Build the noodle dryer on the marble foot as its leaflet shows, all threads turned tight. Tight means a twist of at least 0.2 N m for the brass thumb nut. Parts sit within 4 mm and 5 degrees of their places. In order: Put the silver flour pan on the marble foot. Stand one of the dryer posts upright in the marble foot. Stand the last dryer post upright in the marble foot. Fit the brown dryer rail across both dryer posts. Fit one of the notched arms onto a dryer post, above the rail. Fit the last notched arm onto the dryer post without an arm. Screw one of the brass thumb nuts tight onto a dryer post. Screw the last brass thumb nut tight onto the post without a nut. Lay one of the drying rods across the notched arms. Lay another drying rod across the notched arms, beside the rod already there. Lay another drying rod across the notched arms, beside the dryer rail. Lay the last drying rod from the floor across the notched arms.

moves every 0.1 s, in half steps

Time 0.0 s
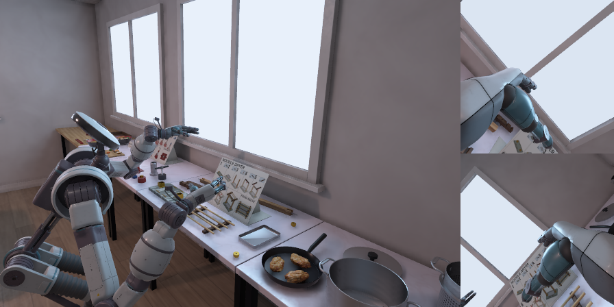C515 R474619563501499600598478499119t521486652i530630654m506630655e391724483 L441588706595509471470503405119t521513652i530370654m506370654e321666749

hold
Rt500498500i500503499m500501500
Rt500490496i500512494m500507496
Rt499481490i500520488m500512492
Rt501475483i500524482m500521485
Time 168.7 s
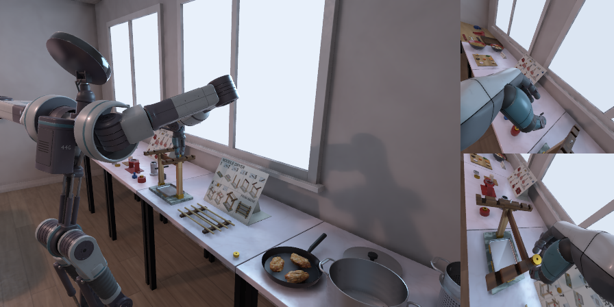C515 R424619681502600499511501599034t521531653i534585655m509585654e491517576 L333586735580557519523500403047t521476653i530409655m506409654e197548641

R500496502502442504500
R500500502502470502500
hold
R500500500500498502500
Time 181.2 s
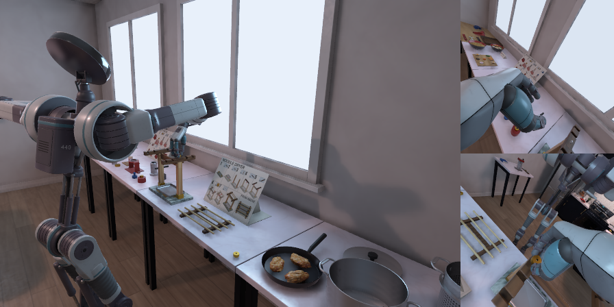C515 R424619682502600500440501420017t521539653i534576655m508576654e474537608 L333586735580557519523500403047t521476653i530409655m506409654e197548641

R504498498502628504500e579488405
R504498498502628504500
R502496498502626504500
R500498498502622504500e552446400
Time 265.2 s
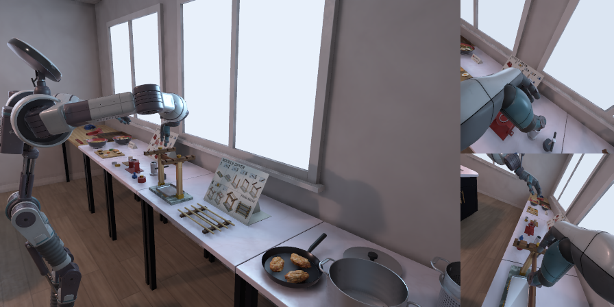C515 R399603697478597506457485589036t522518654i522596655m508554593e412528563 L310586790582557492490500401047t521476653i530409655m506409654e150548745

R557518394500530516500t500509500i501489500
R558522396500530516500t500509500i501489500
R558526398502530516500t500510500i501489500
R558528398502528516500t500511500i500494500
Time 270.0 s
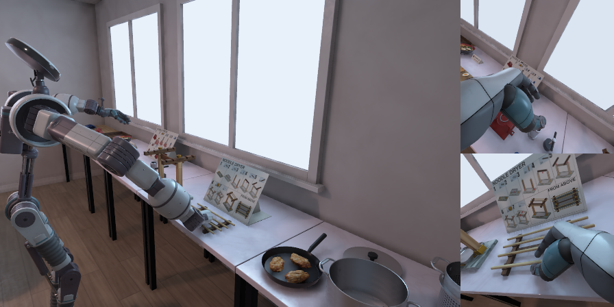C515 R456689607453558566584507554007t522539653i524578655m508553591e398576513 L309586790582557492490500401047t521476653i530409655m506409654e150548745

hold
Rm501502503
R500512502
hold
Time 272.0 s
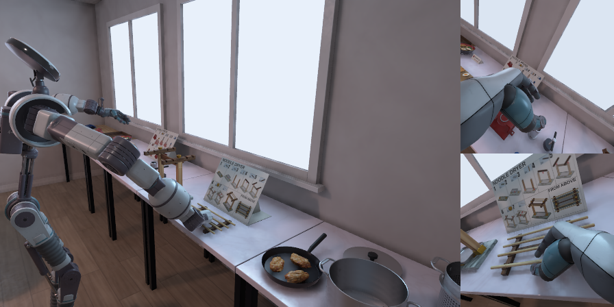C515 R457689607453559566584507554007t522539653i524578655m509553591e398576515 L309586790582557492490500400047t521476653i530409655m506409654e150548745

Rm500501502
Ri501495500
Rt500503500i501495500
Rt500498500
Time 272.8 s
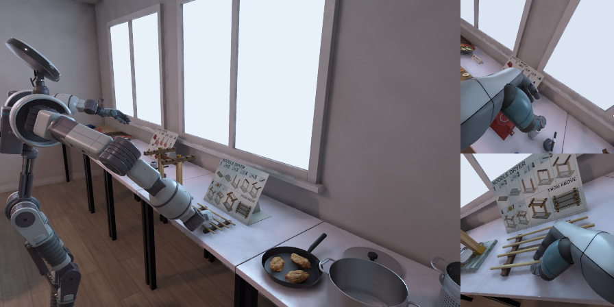C515 R457690607453558566584507554001t522539653i525568655m509552589e399576515 L309586790582557492490500400047t521476653i530409655m506409654e150548745

Rt500507498i501494497m500502501
Rt501513497i502488495m500502499
Rt502517495i503484494m500501497
Rm500500496
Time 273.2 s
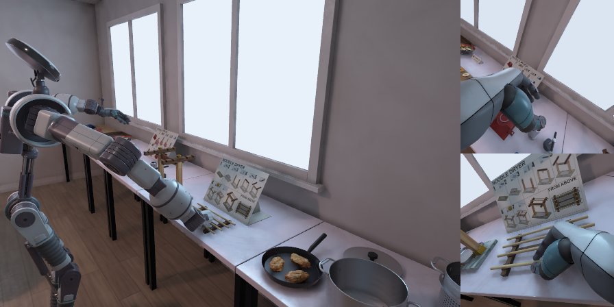C515 R457690608452558566584507554000t522542652i525566654m509553586e399577516 L309586790582557492490500400047t521476653i530409655m506409654e150548745

Rm500500496
R498512500t501516495m500500497
R496504500m500501497
R496488500502500504500i502486494
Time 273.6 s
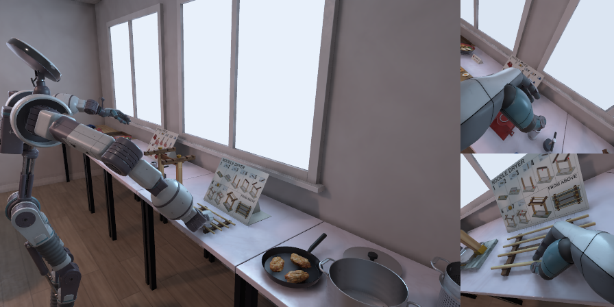C515 R457690608450557565583509555000t523541653i526565654m509553582e399577516 L309586790582557492490500400047t521476653i530409655m506409654e150548745

R496466498504500504500
R493438495508502503500t502513496i502488495m500501498
R491418491514502503500t502507498i501494498
R485408491521502504500t503506499i500496499m500502498
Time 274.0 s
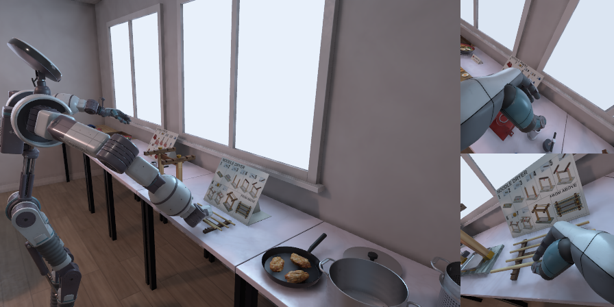C515 R456679607450552569583508555000t520542652i526565654m509554579e396572510 L310586790582557492490500400047t521476653i530409655m506409654e150548745

R481400496525502506500t503507499i500494498
R477398508525504507500t503509498i501491497
R474398521521504506500t501510497i502491497
R470400537517502504500t501511496i502490496
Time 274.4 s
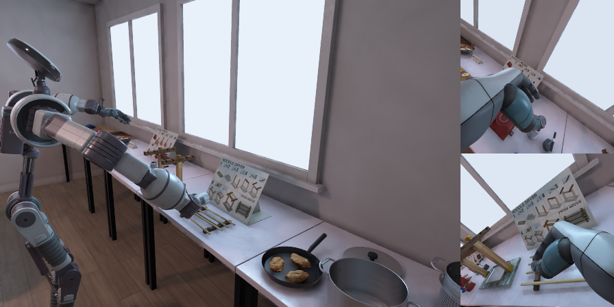C515 R452660608450540577585502553000t523546652i526562653m509556578e390566499 L310586790582557492490500401047t521476653i530409655m506409654e150548745

R467404550515502505500t499499501i499503502m500498515
R468410562512502503500t499500502
R469418570508502503500t499501501
R468424578506500501500t500504500
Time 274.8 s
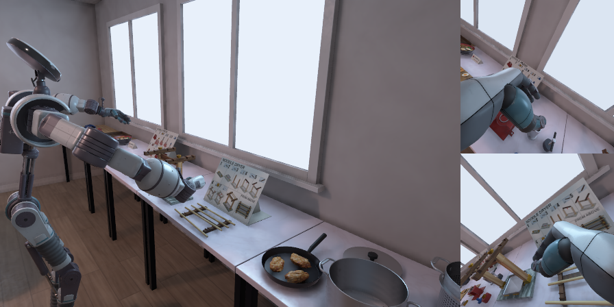C515 R445638621451532581586499552000t521546653i525565655m509554592e386562494 L310586790582557492490500401047t521476653i530409655m506409654e150548745

R468430580504500502500t500506500e504486504
R479456552t500505500e507490507
R492482523502502500500t500502499i500496499m500500499
Rt500502499i500497499m500500497
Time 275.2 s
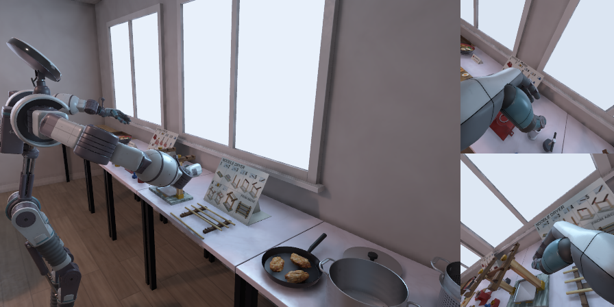C515 R441628633451530582586498551000t521549654i525566655m509554593e386561494 L310586791582557492490500400047t521476653i530409655m506409654e150548745

R502506496
Rt501504499i501496499m500500497
Rm500500497
Rm500500497
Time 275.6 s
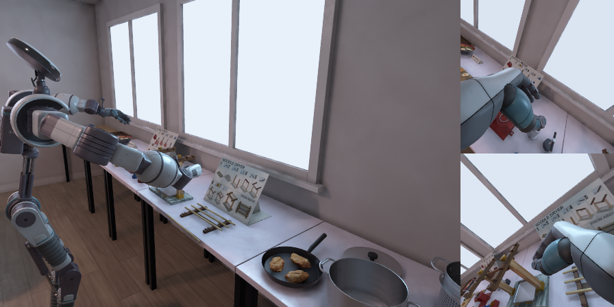C515 R441628632452530582586498551000t521548653i525565655m509554589e386561494 L310586790582557492490500400047t521476653i530409655m506409654e150548745

R500500500t500504499m500500497
R500500500 L500500500
Rt500503499
Ri500497499
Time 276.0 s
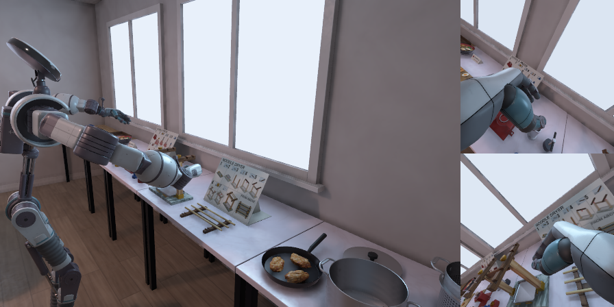C515 R441628632452530582586498551000t521548653i525565655m509554586e386561494 L310586790582557492490500400047t521476653i530409655m506409654e150548745

Rm500500501
hold
Rt500502499i500499500
Ri500501500m500500502
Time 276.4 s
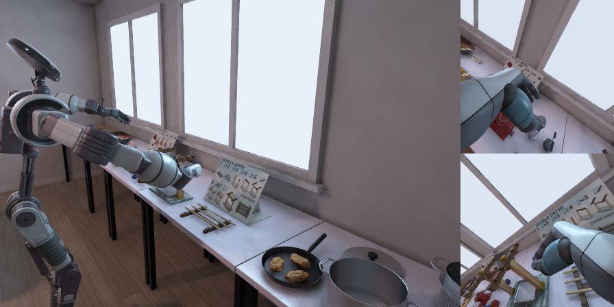C515 R441628632452530582586498551000t521547653i525564655m509554587e386561494 L310586790582557492490500400047t521476653i530409655m506409654e150548745

Rt500503499i500499500
Rt501504499i501497499m500501500
Rm500500498
hold
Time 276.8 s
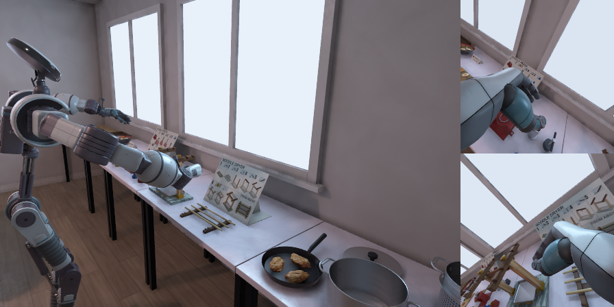C515 R441628632452530582586498551000t521548653i525565655m509555588e386561494 L310586790582557492490500400047t521476653i530409655m506409654e150548745

Rt500503499m500500498
hold
hold
hold
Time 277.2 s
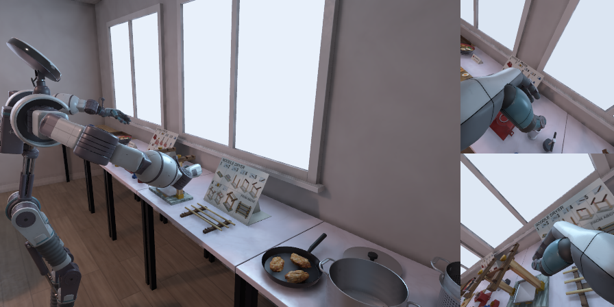C515 R441628632452530582586498551000t521548653i526565655m509555586e386561494 L310586790582557492490500400047t521476653i530409655m506409654e150548745

hold
hold
hold
Ri500498499
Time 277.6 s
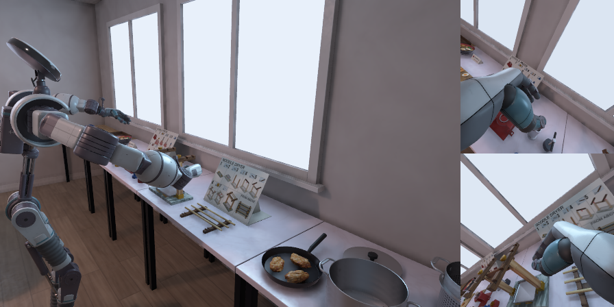C515 R441628632452530582586498551000t521548653i526565655m509555586e386561494 L310586790582557492490500400047t521476653i530409655m506409654e150548745

hold
Rt500502499
hold
hold
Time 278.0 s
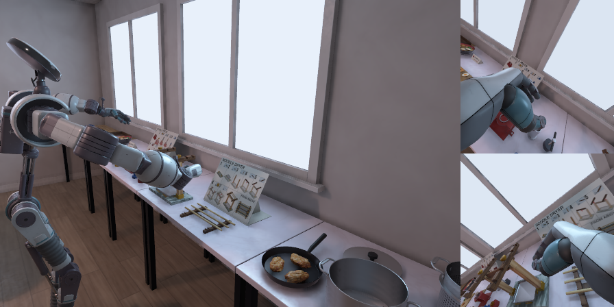C515 R441628632452530582586498551000t521548653i525565655m509555586e386561494 L310586790582557492490500400047t521476653i530409655m506409654e150548745

hold
hold
hold
hold
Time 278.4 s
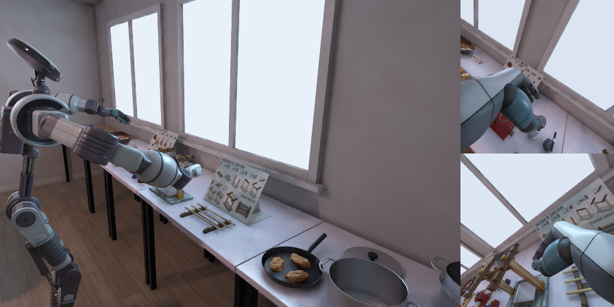C515 R441628632452530582586498551000t521548652i525565655m509555586e386561494 L310586790582557492490500400047t521476653i530409655m506409654e150548745

hold
hold
hold
hold
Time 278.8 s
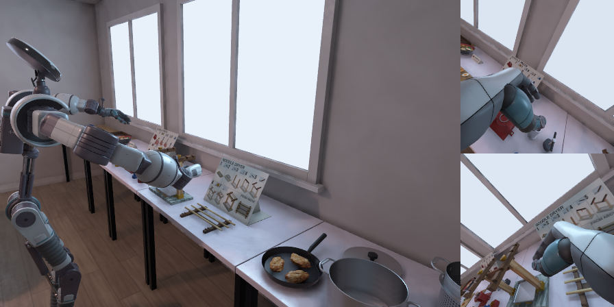C515 R441628632452530582586498551000t521548652i525565655m509555586e386561494 L310586790582557492490500400047t521476653i530409655m506409654e150548745

hold
hold
hold
hold
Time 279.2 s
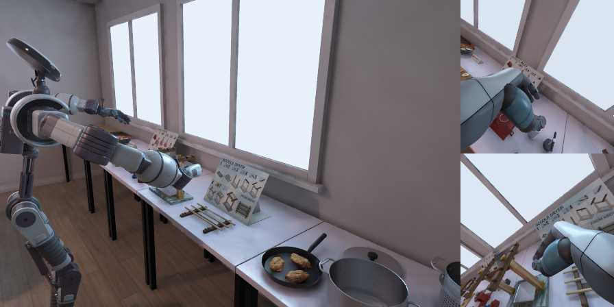C515 R441628632452530582586498551000t521548652i525565655m509555586e386561494 L310586790582557492490500400047t521476653i530409655m506409654e150548745

hold
hold
R506504495498500498500
R511512491494500499500t500499500i500502500m500500502
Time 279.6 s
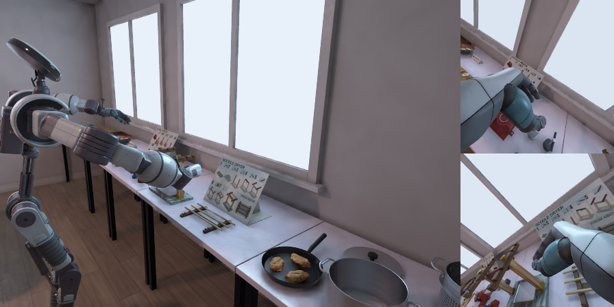C515 R442628632452530582586498551000t521548652i525565655m509555586e386561494 L310586790582557492490500400047t521476653i530409655m506409654e150548745

R520524484490498499500t500493501i499509501m500500505
R530540477488498497500t500489500i498513500m500500507
R541558468485498495500
R548572461485498495500t500495500
